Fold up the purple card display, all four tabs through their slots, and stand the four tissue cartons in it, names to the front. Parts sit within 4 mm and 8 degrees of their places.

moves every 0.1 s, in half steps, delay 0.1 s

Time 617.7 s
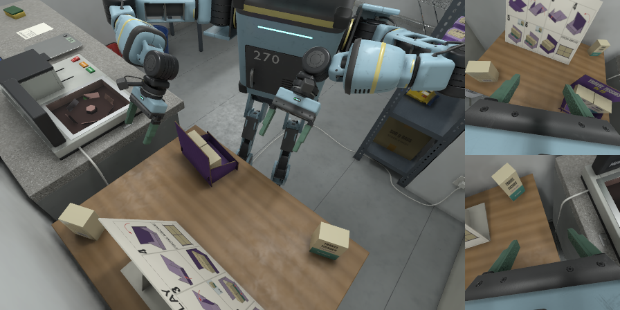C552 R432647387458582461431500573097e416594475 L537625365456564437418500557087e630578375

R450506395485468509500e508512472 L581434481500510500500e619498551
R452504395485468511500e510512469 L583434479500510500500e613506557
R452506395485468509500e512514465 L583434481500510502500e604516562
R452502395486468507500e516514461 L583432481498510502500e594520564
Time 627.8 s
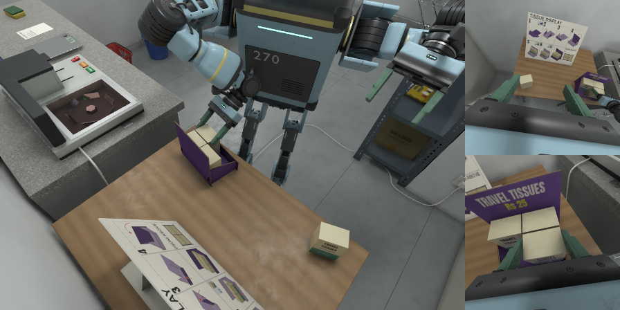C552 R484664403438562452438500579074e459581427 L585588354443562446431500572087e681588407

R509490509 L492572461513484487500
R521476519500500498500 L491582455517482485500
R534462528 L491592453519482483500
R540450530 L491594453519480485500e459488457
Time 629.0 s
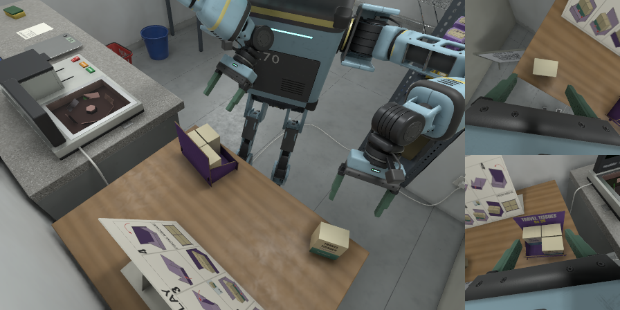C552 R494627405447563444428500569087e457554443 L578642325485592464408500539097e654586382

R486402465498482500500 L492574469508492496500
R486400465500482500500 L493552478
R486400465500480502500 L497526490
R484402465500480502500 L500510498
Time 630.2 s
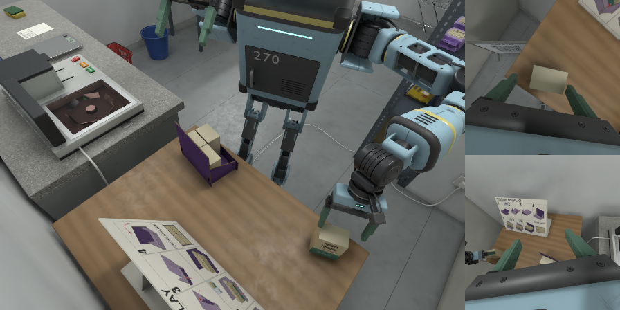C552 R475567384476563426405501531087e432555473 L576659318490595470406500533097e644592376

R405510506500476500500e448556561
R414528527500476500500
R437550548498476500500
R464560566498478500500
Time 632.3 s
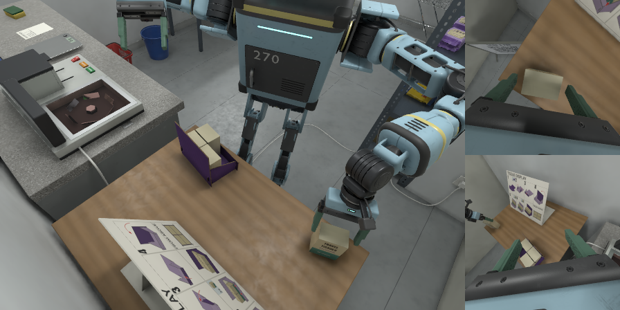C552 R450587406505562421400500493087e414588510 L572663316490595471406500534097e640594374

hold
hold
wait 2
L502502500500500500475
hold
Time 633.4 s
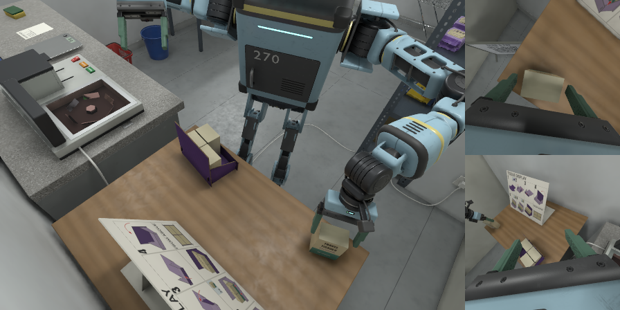C552 R450587406505562421400500493087e414588510 L572664316490595471406500534095e640595374

L500444500
L496422504500506500500
L489418509502512500500e502462506
L481438517502522500500
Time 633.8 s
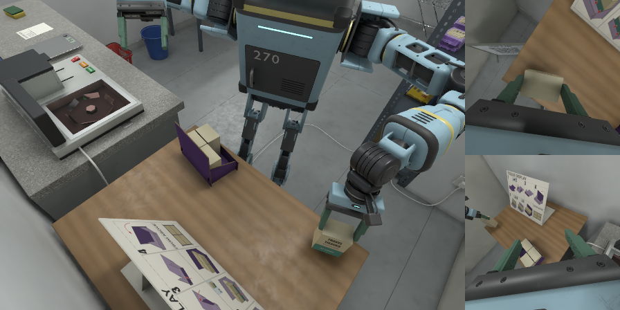C552 R450587406505562421400500493087e414588510 L572654316489595471406500535074e641591375

L477466523500532500500
L474484526500538500500
L472492526500538500500
L472496526500538500500
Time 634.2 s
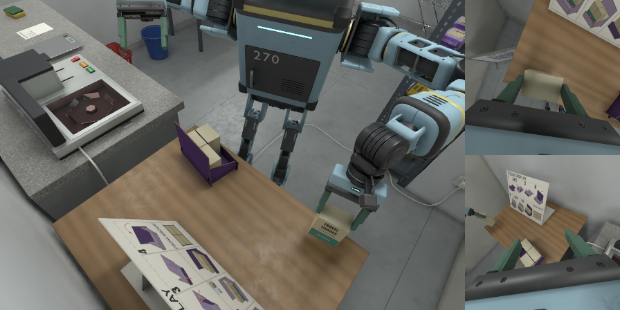C552 R450587406505562421400500493087e414588510 L567644321483595474416500555074e641587376

L470496528502538500500
L472494528502538500500
L472494528500538502500
L474496528500538502500
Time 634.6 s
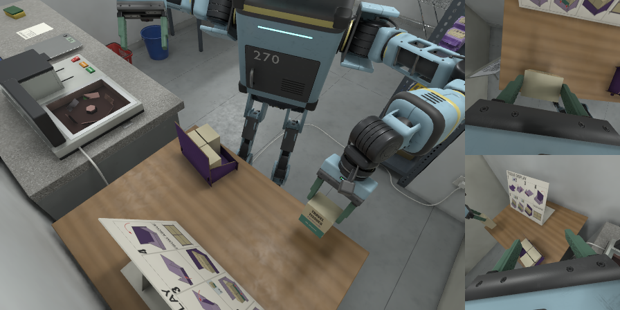C552 R450587406505562421400500493087e414588510 L561643327477595480435500576074e641587376

L474496528502538500500
L472494528500538500500
L472494528500538500500e488496497
L474494528502538500500e486496497
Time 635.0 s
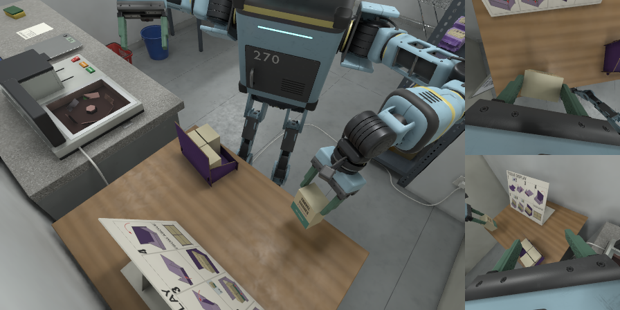C552 R450587406505562421400500493087e414588510 L555642333472595487460500591074e639588375

L474494528502538500500e484500495
L474496528500538500500e486504495
L474496528500538500500e484504495
L474492528500538502500e482500495
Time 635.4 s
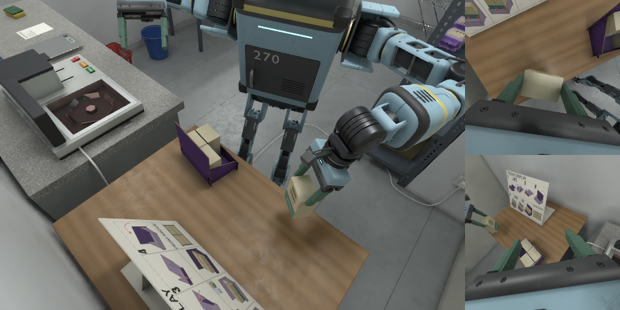C552 R450588406505562422400500493087e414588510 L550641339470595496487500599074e636588374

L476496529502538500500
L476496529500538500500
L474492528500538500500
L476494529500538500500
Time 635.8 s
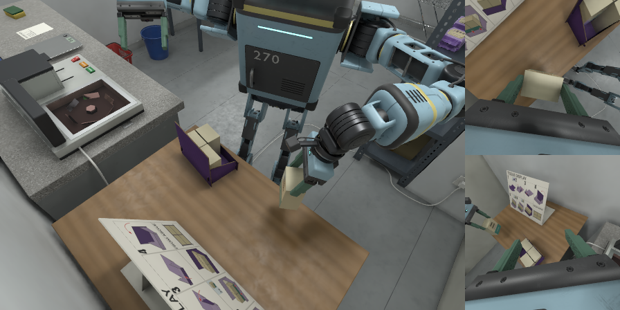C552 R450587406505562421400500493087e414588510 L544640346469595505516500599074e632589373

L476494529502538500500
L476496529502538500500
L476494529500538500500
L476494529500538500500
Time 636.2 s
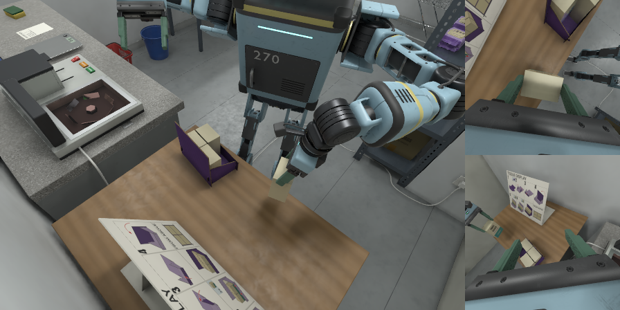C552 R450587406505562421400500493087e414588510 L539639352472595514544500590074e626590371

L476494529500538500500
L476496529500538500500
L476494527500538500500
L476494527502538500500
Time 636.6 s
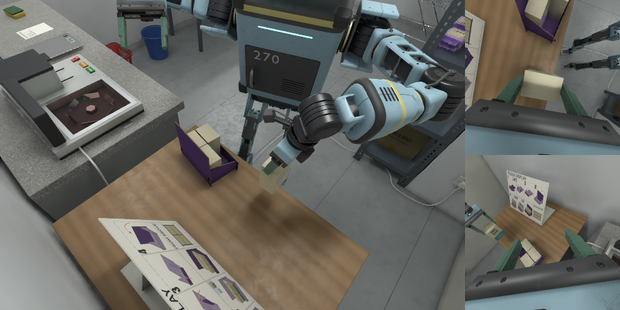C552 R450587406505562421400500493087e414588510 L534637358477595521568500573074e619590371

L478494527502538500500e466494500
L478494529500538502500
L478494527500538500500
L476494529500538500500
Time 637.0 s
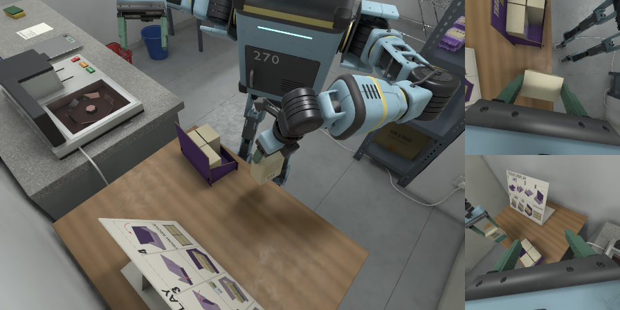C552 R450588406505562421400500493087e414588510 L529636364484595527586500551074e611590370

L476496527500538500500
L478494527500536500500
L478494527500536500500
R500500500 L478494527500538500500
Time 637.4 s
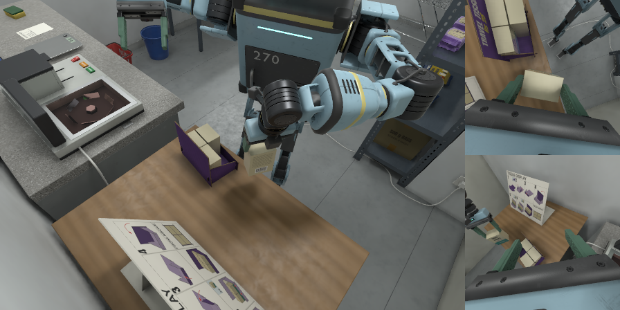C552 R450587406505562421400500493087e414588510 L524635370492595530597500525074e603590371

L478494525500538500500
L476494525500538500500
L476494527500538500500
L478494527502538500500
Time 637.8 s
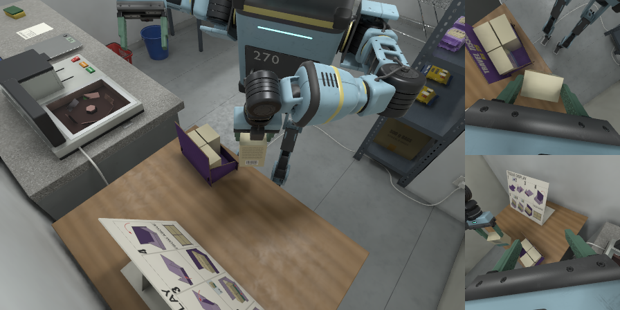C552 R450587406505562421400500493087e414588510 L519634376501595531600500496074e594590373

L478494525502538500500
L478494525500538500500
L478494525500538500500e459490518
L476494525500538500500e461488520
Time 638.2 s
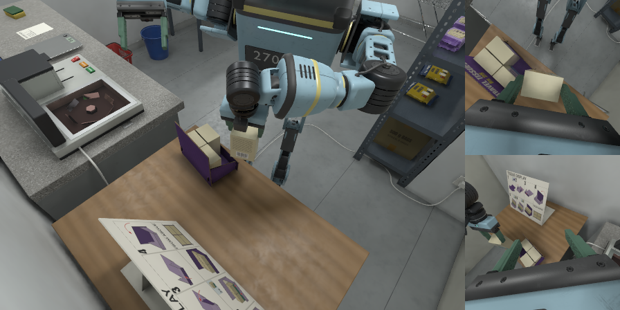C552 R450587406505562421400500493087e414588510 L514633381510595529595500467074e584589376

L477494523500538500500e461482522
L478496525500538500500e462478524
L478494525500538500500e464480524
L477494523500538500500e462476528
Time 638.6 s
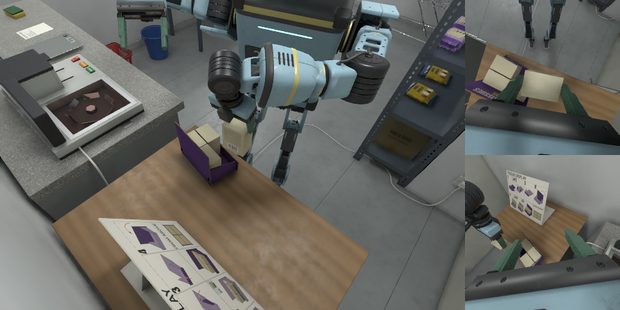C552 R450587406505562421400500493087e414588510 L510632386518595525581500442074e576586380

L477502521500534500500e462484526
L473508508500526502500e467496522
L476524497500516500500
L486520493
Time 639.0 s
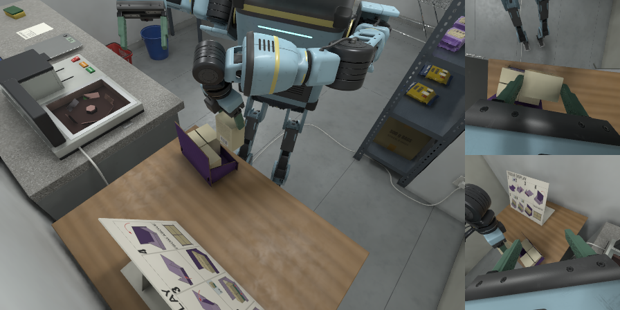C552 R450587407505562421400500493087e414588510 L504632390523595520564500423074e568583386

L494506498
hold
hold
hold
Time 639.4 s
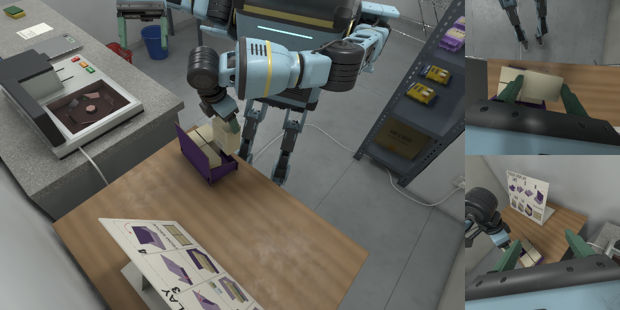C552 R450587406505562421400500493087e414588510 L502634390524595519562500422074e565584387

hold
L496518500
L490536501
L484544503
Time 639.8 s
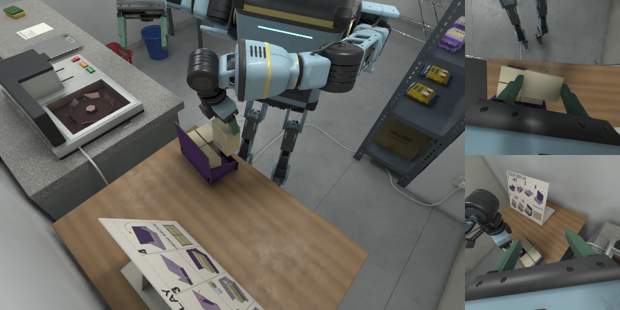C552 R450587406505562421400500493087e414588510 L502637390524595519562500422074e565585387

L482540501
L486542501
L490544499
L496546500
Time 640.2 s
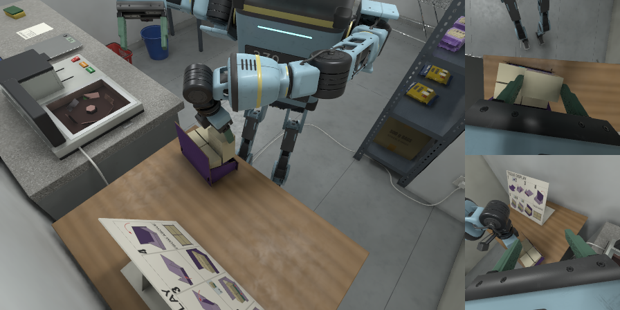C552 R450587406505562421400500493087e414588510 L498647390524595519562500422074e561591388

L500548500
L504554496
L506554494
L504548496502502504505
